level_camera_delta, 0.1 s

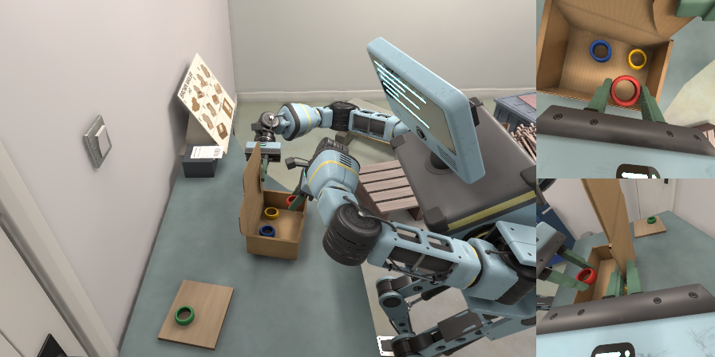R -41 717 898, -10 31 -95, -99 2 12, 6. L 61 764 838, -45 89 8, 18 0 98, 46. Base. Camera 864, -1 63 78, 100 2 0

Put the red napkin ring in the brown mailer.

R500500500500500500498 L493539509501500500492 B500500500
